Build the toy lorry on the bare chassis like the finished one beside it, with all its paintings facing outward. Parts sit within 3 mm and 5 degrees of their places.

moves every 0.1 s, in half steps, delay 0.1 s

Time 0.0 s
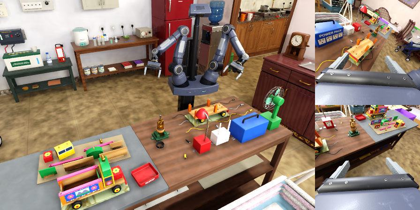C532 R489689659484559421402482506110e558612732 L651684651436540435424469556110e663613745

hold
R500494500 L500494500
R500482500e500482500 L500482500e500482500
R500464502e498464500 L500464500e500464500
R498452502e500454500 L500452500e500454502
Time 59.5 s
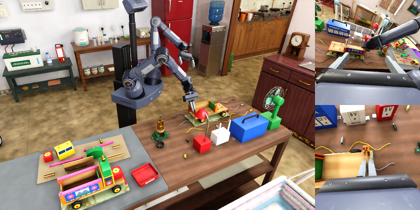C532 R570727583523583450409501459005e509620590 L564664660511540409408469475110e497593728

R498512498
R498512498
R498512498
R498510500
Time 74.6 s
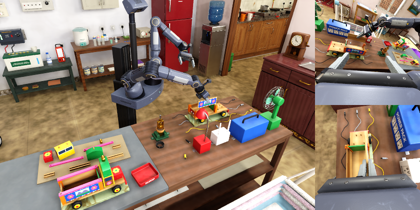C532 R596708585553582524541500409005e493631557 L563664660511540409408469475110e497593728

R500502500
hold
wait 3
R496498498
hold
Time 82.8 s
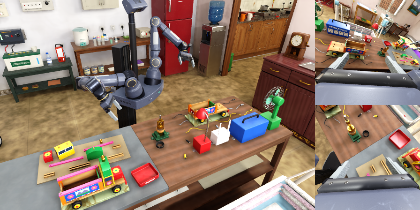C532 R438688515553584497494500400110e371667580 L563664660511540409408469475110e497593728

R371532462500528504500e495560516
R371534462500530504500e498550510
R373538462502532506500e500538508
R373540464502534506500e500526506
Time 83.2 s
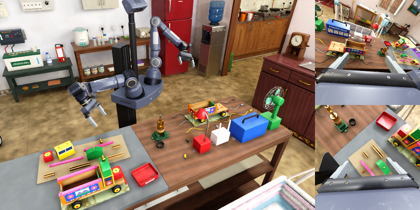C532 R408695506550586486473500404110e370681583 L563664660511540409408469475110e497593728

R373544466502536506500e500518506
R373548468502538506500e502518504
R377552470502538506500
R377558474502540506500
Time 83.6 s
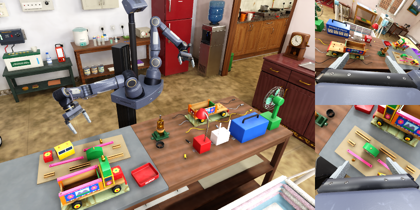C532 R385703500543587477452501412110e370684584 L563664659511540409408469475110e497593728

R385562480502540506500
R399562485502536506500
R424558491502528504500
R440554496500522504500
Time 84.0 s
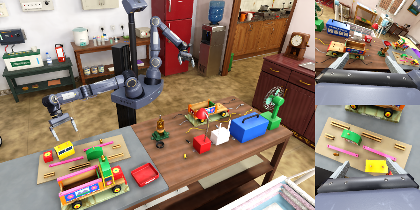C532 R359717495532589468429500430110e370685583 L563664660511540409408469475110e497592728

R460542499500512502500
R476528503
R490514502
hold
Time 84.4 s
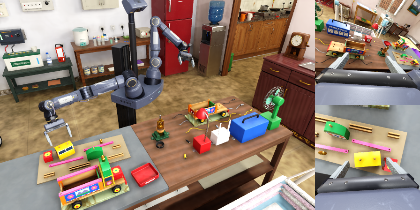C532 R351724495529590467424500435110e371687582 L563664659511540409408469475110e497592728

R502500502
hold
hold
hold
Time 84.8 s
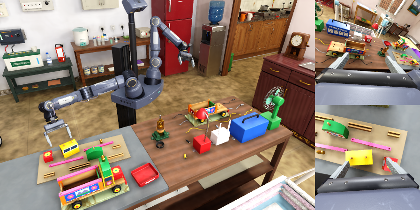C532 R351725495529590467424500435110e371687583 L563664659511540409408469475110e497592728

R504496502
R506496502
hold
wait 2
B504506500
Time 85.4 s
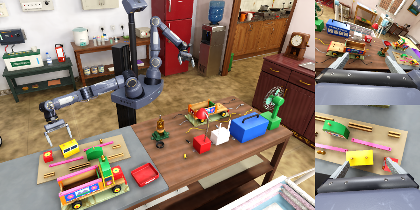C532 R351725495529590467424500435110e370687583 L563664659511540409408469475110e497592728

B512515501
B519524502
B520525503
B513516502
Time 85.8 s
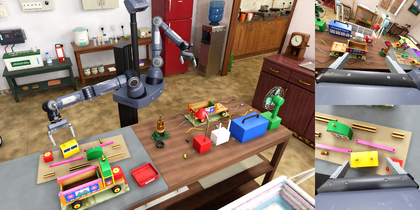C532 R358725498529590467424500435110e377687586 L569664662511540409408469475110e504592730

hold
hold
hold
hold
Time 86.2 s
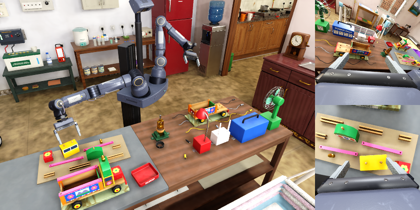C532 R364725499529590467424500435110e382687587 L574664665511540409408469475110e508592732

hold
hold
hold
hold
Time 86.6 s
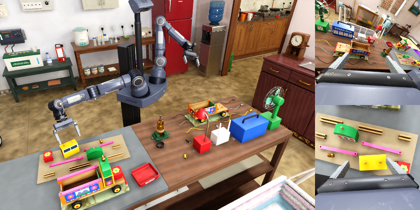C532 R364725499529590467424500435110e382687587 L574664665512540409408469475110e508592732

R496498502
R490498500500502500500
R486498500
R484498501
R484498501500502502500
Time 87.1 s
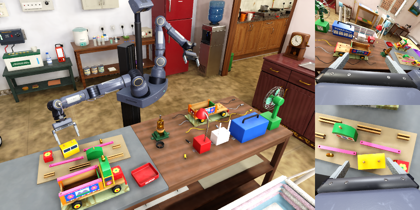C532 R361725499529590467424500435110e382686585 L574664665512540409408469475110e508592732

R486498500
R490498500
R494498502500502500500
hold
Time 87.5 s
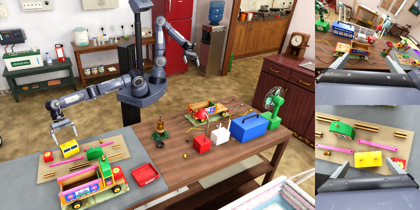C532 R358725499528590466423500436110e383685584 L574664665512540409408469475110e508592732

hold
hold
R504512498
R506528494
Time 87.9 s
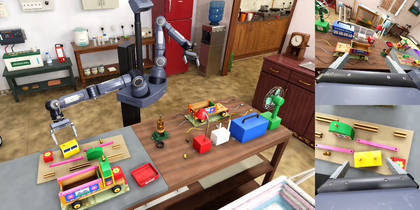C532 R358725499528590466423500436110e383685584 L574664665512540409408469475110e508592732

R510544490
R510552490
R510548492
R506532496
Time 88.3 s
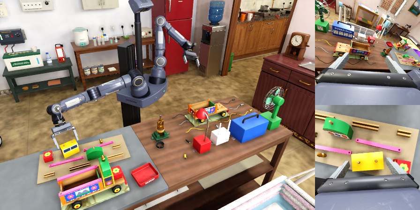C532 R360734497528590466423500436110e384689583 L574664665512540409408469475110e508593732

R504514498
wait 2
R502498502500500500460
R502498502500500500460
R502498500500500500460
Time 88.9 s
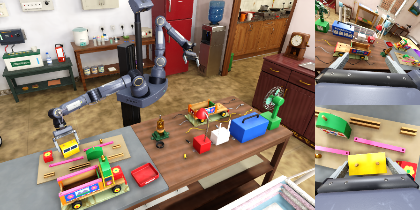C532 R360739496528590466423500436110e385691583 L574664665512540409408469475110e508592732

hold
R502496502498500500460
R500496502498500500490
R500492502500500500490
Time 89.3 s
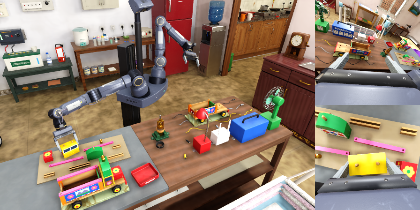C532 R360739496528590466423500436098e385691583 L574664665512540409408469475110e508593732

R500486500500500500490
R502472500
R502458502
R502448502
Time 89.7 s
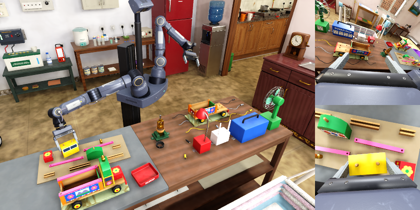C532 R360736496528590466423500436098e385690583 L574664665512540409408469475110e508593732

R500452502
R500466502
R500482502
hold
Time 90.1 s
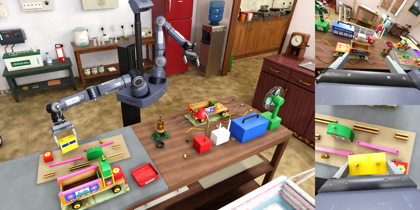C532 R360728496528590466423500436098e384686583 L574664665512540409408469475110e508592732

hold
hold
R508468502
R520438503500498500500
R544410507500494502500
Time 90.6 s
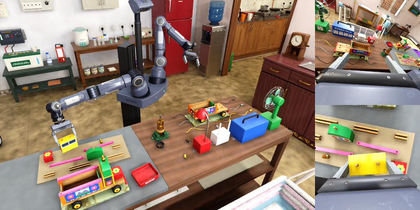C532 R361723496528590466423500437098e383683583 L574664665512540409408469475110e508592732

R570402510500488500500e490474514
R596404511500484500500e494484512
R612410512500484500500e496488506
R625416516500482500500e498486502
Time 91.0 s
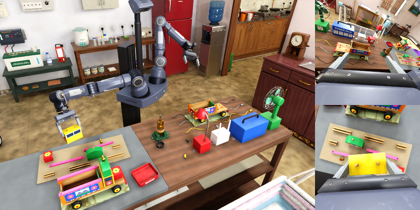C532 R377704498530590468429499430098e381679586 L574664665512540409408469475110e508592732

R631426520500482498500e502490494
R635432519500482498500e504482490
R641436521500482498500e502466490
R641444523500482498500e507468482
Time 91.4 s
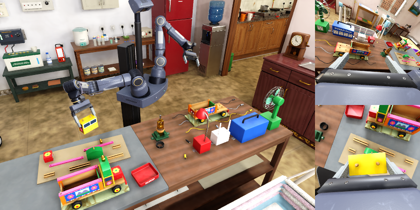C532 R401691501533590472437499423098e381676586 L574664665512540409408469475110e508592732

R641448525500484498500
R645448527500482500500
R643452529500482500500
R643456531500482498500
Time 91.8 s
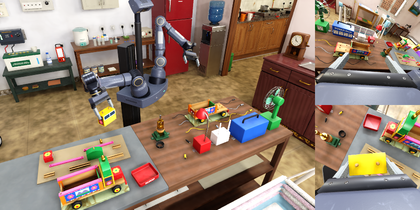C532 R430680506536590476446500416098e384670580 L574664665512540409408469475110e508593732

R643458533500482498500e534458451
R645462535500482498500e537444457
R645464539500482498500
R646466543500482498500
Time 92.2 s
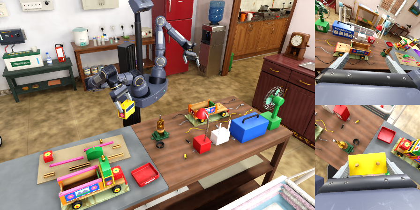C532 R459672513539590482458500409098e390661571 L574664665512540409408469475110e508593732

R644468545500482500500
R644472547500482500500
R640474549500484498500
R642476553500482498500
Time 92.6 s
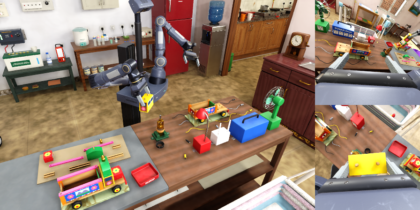C532 R489666521541590487469500405098e404651559 L574664665512540409408469475110e508593732

R638480555498482498500
R638484557498482498500
R636486559500484498500e609468460
R634488563500484498500
